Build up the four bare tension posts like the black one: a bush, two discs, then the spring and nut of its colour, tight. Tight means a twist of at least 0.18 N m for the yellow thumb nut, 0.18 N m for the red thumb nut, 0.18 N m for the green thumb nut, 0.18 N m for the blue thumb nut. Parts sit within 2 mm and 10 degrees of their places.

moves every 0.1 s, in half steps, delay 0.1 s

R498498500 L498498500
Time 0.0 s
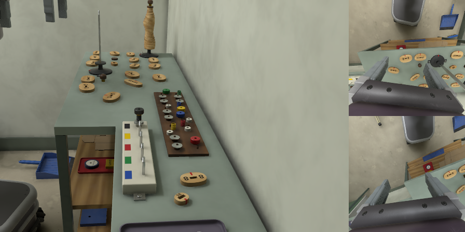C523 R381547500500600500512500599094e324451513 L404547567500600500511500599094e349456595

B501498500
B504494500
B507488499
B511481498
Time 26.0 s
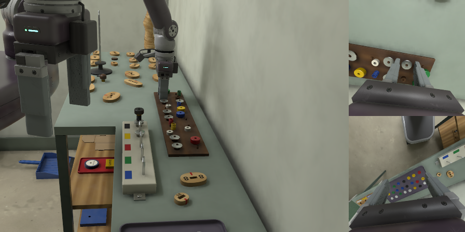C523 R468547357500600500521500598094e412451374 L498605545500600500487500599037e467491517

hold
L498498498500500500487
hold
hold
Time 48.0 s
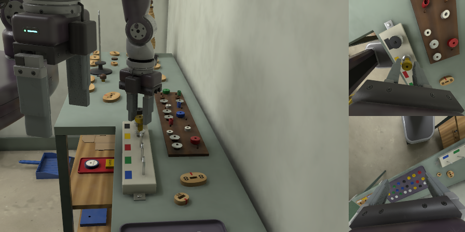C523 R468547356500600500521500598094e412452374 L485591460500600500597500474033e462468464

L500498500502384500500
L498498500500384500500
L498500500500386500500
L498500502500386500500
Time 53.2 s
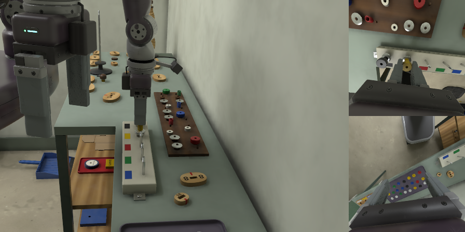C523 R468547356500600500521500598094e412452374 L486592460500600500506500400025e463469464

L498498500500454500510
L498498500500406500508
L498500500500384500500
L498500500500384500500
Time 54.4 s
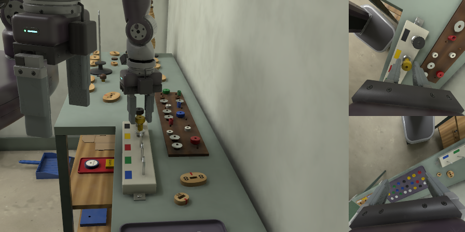C523 R468547356500600500521500598094e412452374 L486592460500600500584500555033e463469464

L498500500500386500500
L498498500500384500500
L498498500500384500500
L498498500500384500500
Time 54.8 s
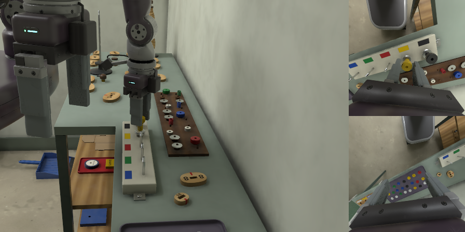C523 R468547356500600500521500598094e412452374 L486592460500600500526500597033e463469464

L498498500500386500500
L498498500500386500500
L498498500500384500500
L498498500502386500500
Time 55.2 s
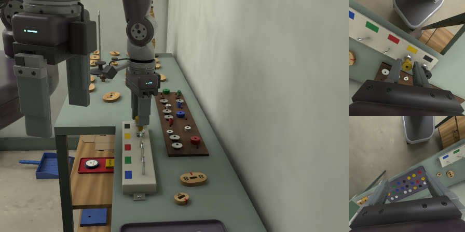C523 R468547356500600500521500598094e412452374 L486592460500600500437500578033e463469464

L498498500502384500500
L498500500500386500500
L498500500500386498500
L498498500500386500500
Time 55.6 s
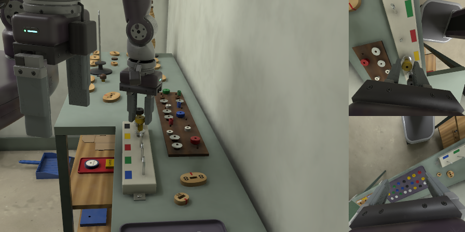C523 R468547356500600500521500598094e412452374 L486592460500600500401500516033e463469464

L498498500500386500500
L500498500502384500500
L498498500502386500500
L498498500500400500488
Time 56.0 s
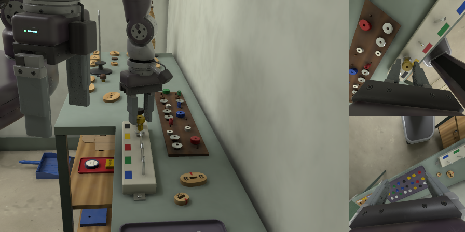C523 R468547356500600500521500598094e412452374 L486592460500600500429500430033e463469464

L498500500500476500500
L498500500500562500500
L500500500500606498500
L500500500500614498500
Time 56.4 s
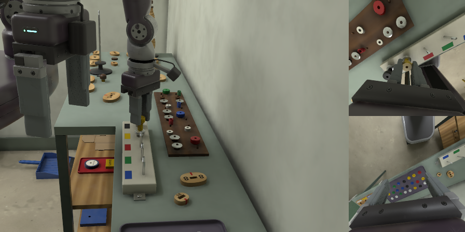C523 R468547356500600500521500598094e412452374 L486592460500600500428500431025e462469464

L500500500500614500495
L500500502500616500500
L500500502498616500500
L500500502498616500500
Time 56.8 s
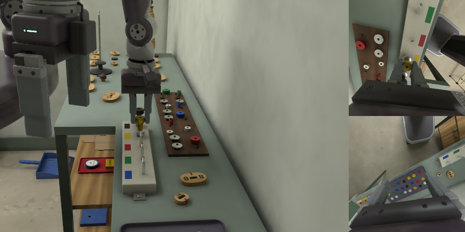C523 R468547356500600500521500598094e412452374 L486592460500600500400500507025e462469464

L500500502500614500500
L500500502500616500500
L500500502500616500500
L500500500500616500500
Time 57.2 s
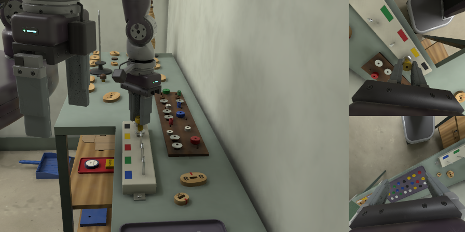C523 R468547356500600500521500598094e412452374 L485592460500600500438500579025e462469464

L500500500500616500500
L500500500500616500500
L500500500500614500500
L500500500498614500500
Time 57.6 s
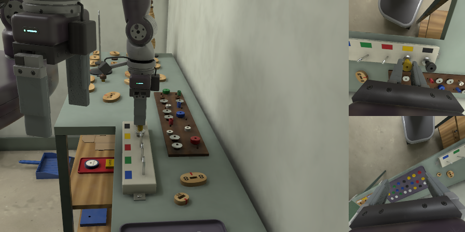C523 R468547356500600500521500598094e412452374 L485592460500600500516500599025e462469464

L500500500498616500500
L500500500500616500500
L500500500500616500500
L500500500500614500500
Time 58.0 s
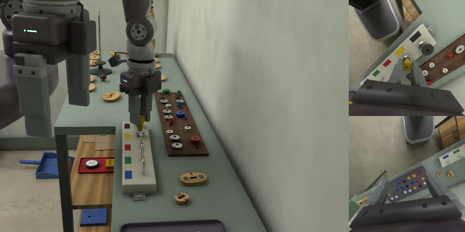C523 R468547356500600500521500598094e412452374 L485592460500600500584500554025e462469464

L500500500498616500500
L500500500498614500500
L500500500500616500500
L500500500500616500500
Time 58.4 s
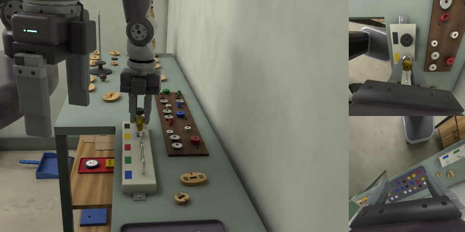C523 R468547356500600500521500598094e412452374 L486592460500600500597500474025e462469464

L500500500498616500500
L500500500498616500500
L500500500500616498500
L500500500500608498500
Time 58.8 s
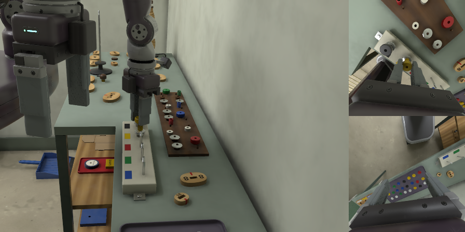C523 R468547356500600500521500598094e412452374 L486592460500600500545500411025e463469464

L500500500500568500500
L500500500498526500500
hold
hold
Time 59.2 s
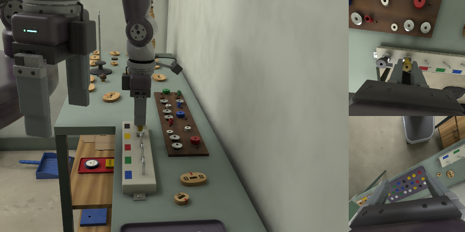C523 R468547356500600500521500598094e412452374 L486592460500600500506500400025e463469464

hold
L500500500500452500510
L500500500500406500508
L498500500502386500500
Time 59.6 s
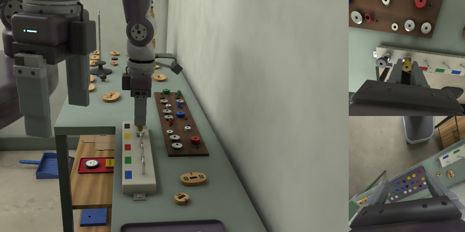C523 R468547356500600500521500598094e412452374 L486592460500600500527500404035e463469464

L496498501502384500500
L496498501500386500500
L498498500500386500500
L500498500500386500500
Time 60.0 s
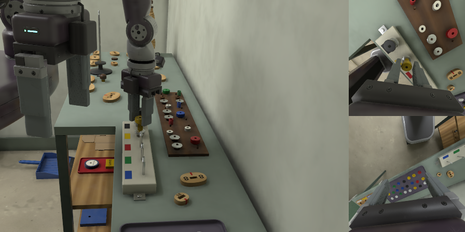C523 R468547356500600500521500598094e412452374 L486592460500600500589500455033e463469464

L498498500502384500500
L498500500502384500500
L498500500500384500500
L498498500500386500500
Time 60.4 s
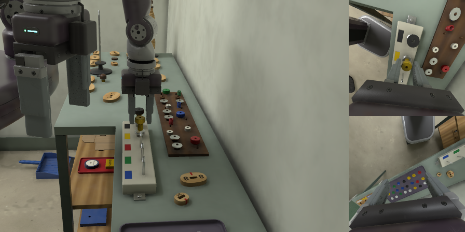C523 R468547356500600500521500598094e412452374 L486592460500600500596500527033e463469464

L498498500500386500500
L498498500500386500500
L498498500500384500500
L498498500500384500500
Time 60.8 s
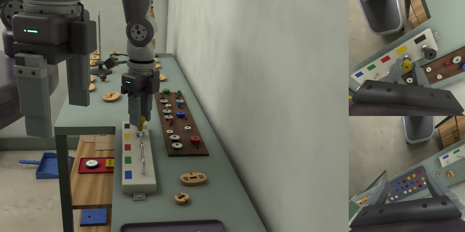C523 R468547356500600500521500598094e412452374 L486592460500600500536500593033e462469464

L498500500502384500500
L500500500502386500500
L500498500500384500500
L498498500500386500500
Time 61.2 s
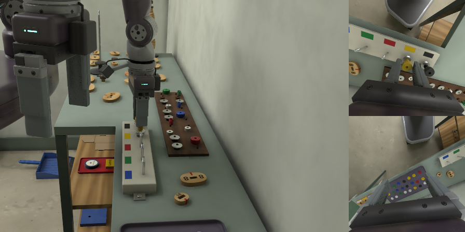C523 R468547356500600500521500598094e412452374 L486592460500600500455500589033e463469464

L498498500500386500500
L498498500500384498500
L498498500500384498500
L498498500500384500500
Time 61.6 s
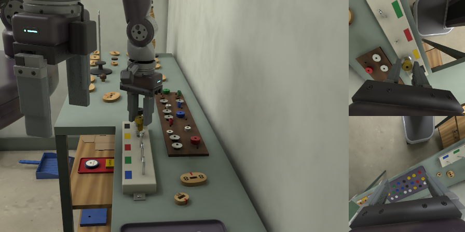C523 R468547356500600500521500598094e412452374 L486592460500600500404500526033e462469464

L498500500500386500500
L498500500502386500500
L498498500502386500500
L498498500500384500500e506498499
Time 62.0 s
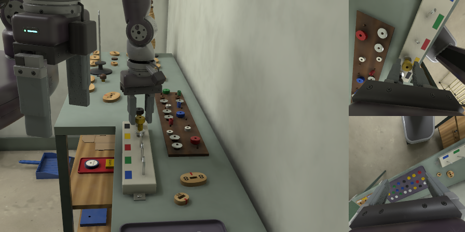C523 R468547356500600500521500598094e412452374 L486592460500600500415500447033e462469464

L498498500500400500488
L498500500500476500500
L500500500500560500500
L500500500500606500500
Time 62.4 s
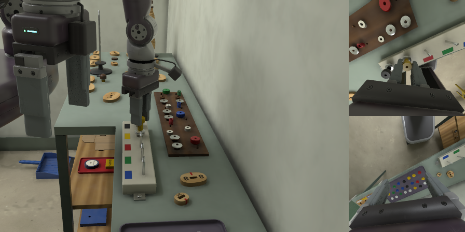C523 R468547356499600500521500598094e412451374 L485592460500600500444500417025e463469464

L500500500500618500495
L500500500498618500500
L500500500498616500500
L500500500498614500500
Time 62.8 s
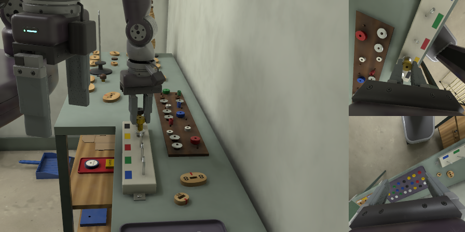C523 R468547356500600500521500598094e412451374 L486592460500600500401500486025e463469464

L500500500500616500500
L500500500500616500500
L500500500498616500500
L500500500498614500500
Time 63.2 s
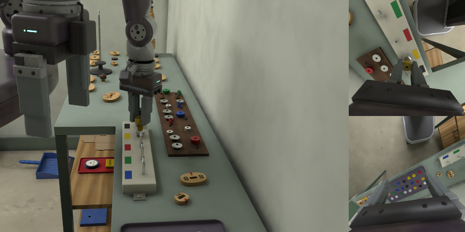C523 R468547356500600500521500598094e412451374 L486592460500600500417500556025e463469463

L500500500500616500500
L500500500500614500500
L500500500500614500500
L500500500500614500500
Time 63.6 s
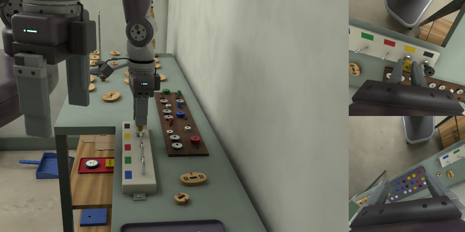C523 R468547356500600500521500598094e412451374 L486592460500600500496500600025e463469463

L500500500498616500500
L500500500498616500500
L500500500500616500500
L500500500500616500500
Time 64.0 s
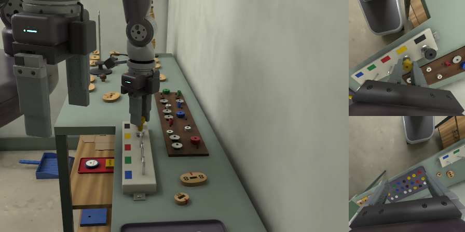C523 R468547356500600500521500598094e412451374 L486592460500600500563500577025e463469464

L500500500500614500500
L500500500498616500500
L500500500498616500500
L500500502500616500500
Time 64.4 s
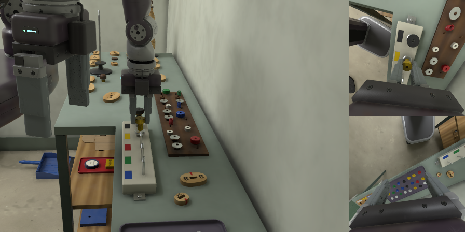C523 R468547356500600500521500598094e412451374 L486592460500600500600500506025e463469463

L500500502500610500500
L500500502500584500500
L500500500500556500500
L500500500500542500500
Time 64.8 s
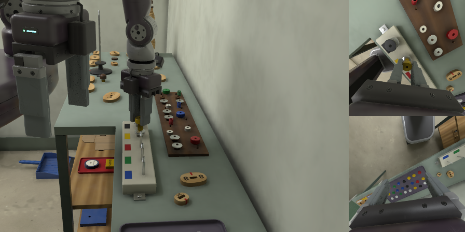C523 R468547356500600500521500598094e412451374 L485592460500600500574500432025e463469463

L500500500500538500500
L500500500500538500500
L500500500498542500500
L500500500498568500500
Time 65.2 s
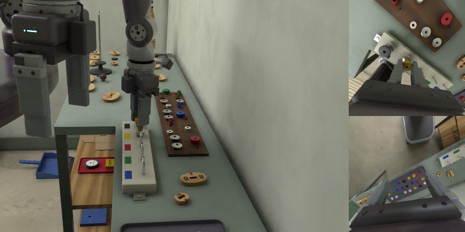C523 R468547356500600500521500598094e412451374 L485592460500600500551500414025e463469463

L500500502500590500500
L500500502500566498500
L500500500500526498500
hold
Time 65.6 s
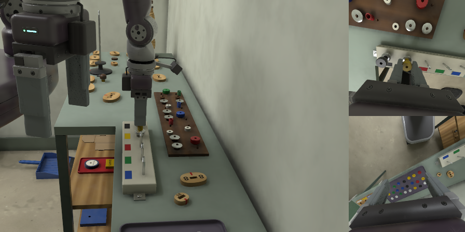C523 R468547356500600500521500598094e412451374 L485592460500600500507500400025e463469464

hold
L500500500500454500510
L500500500500408500508
L500500500500384500500
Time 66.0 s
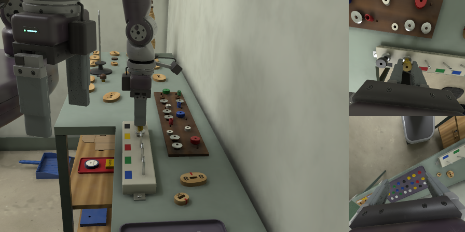C523 R468547356500600500521500598094e412451374 L486592460500600500527500404035e463469464

L498500502500384500500
L497498503502386500500
L496498501502386500500
L498498498500384500500
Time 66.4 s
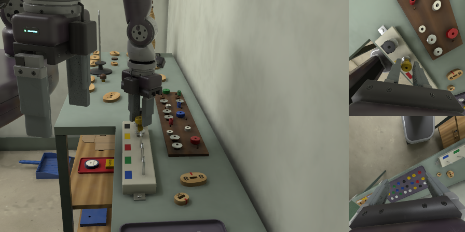C523 R468547356500600500521500598094e412451374 L486592461500600500589500455033e463469464

L500500500500384500500
L500500500500384500500
L498498500502386500500
L496498501502386500500
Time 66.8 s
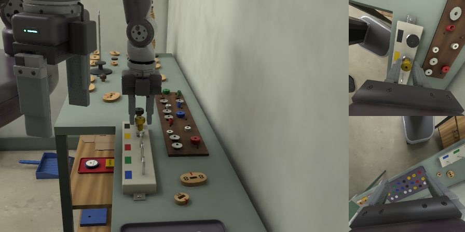C523 R468547356500600500521500598094e412451374 L486593460500600500593500537033e463469464

L498498500500386500500
L498498500500384500500
L498498500500386500500
L498500500500386500500
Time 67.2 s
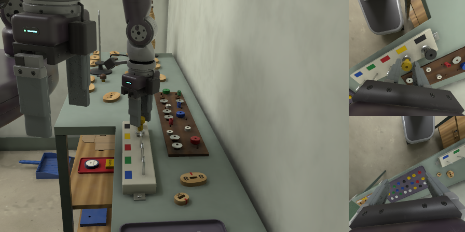C523 R468547356500600500521500598094e412451374 L486592460500600500536500593033e463469464

L498500500500384500500
L498498500500384500500
L498498500500386500500
L500498500502384500500
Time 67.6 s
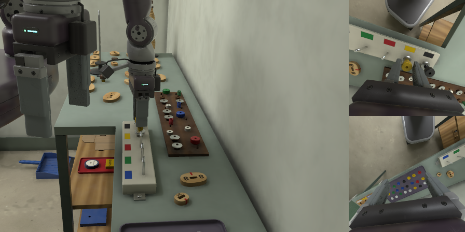C523 R468547356500600500521500598094e412451374 L486593460500600500454500589033e463469464

L500498500502386500500
L498498500500386500500
L496500501500386498500
L498500500500386498500
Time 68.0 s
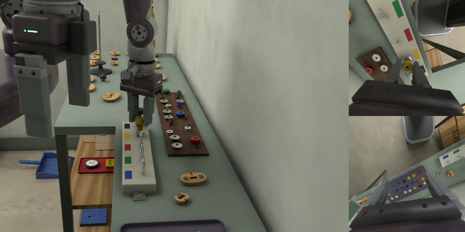C523 R468547356500600500521500598094e412451374 L486593460500600500404500527033e463469464

L498498500500384500500
L500498500500384500500
L500498500502386500500
L498498500502386500500
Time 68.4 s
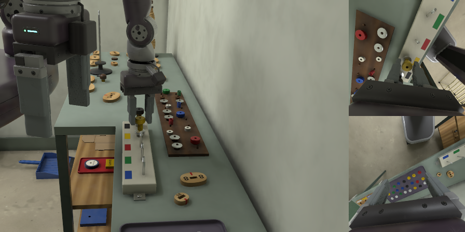C523 R468547356500600500521500598094e412451374 L486593460500600500416500446033e463469464

L498498500500400500467
L498498500500474500500
L500498500500554500500
L500500500500596500500
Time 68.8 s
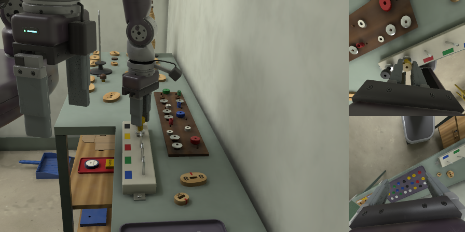C523 R468547356500600500521500598094e412451374 L486593460500600500445500417024e463469464

L500500500500606498500
L500500500498608500500
L500500502498608500500
L500500502498608500500
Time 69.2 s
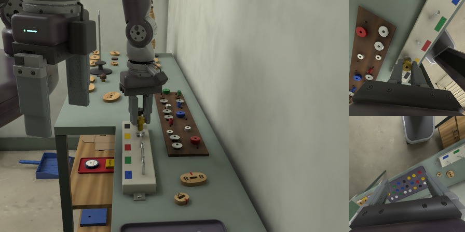C523 R468547356500600500521500598094e412451374 L486593460500600500403500477024e463469464

L500500502500606500500
L500500502500604500500
L500500502500606500500
L500500502500606500500
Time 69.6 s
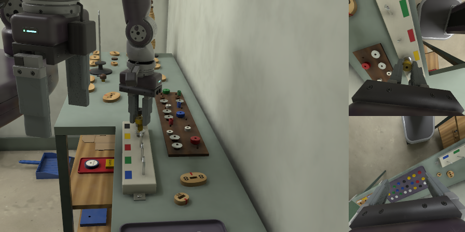C523 R468547356500600500521500598094e412451374 L485593460500600500414500551024e463469464

L500500502500602500500
L500500502500578500500
L500500500500550500500
L500500500500538500500
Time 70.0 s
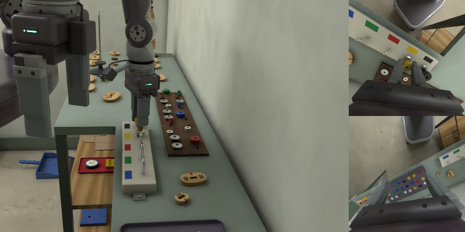C523 R468547356500600500521500598094e412451374 L485593460500600500461500592024e463469463

L500500500498536500500
L500500502500534500500
L500500502500538500500
L500500502500562500500
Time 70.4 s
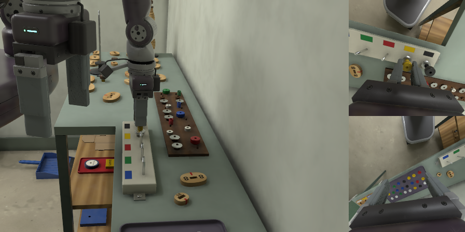C523 R468547356500600500521500598094e412451374 L485593460500600500486500599024e463469464

L500500500500590500500
L500500500500602500500
L500500500500602500500
L500500500500586500500
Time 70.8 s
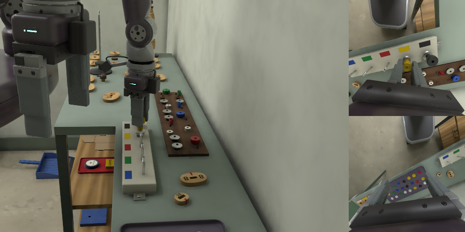C523 R468547356500600500521500598094e412451374 L485593460500600500547500588024e463469463

L500500500498568500500
L500500500498558500500
L500500500500556500500
L500500500500554500500
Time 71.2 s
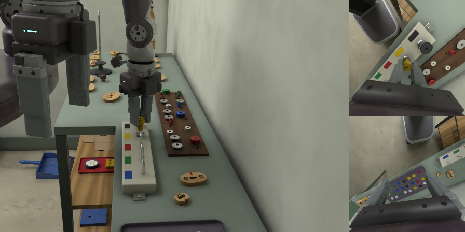C523 R468547356500600500521500598094e412451374 L485593460500600500584500555024e463469464

L500500500500554500500
L500500500500554500500
L500500500500554500500
L500500500498554500500
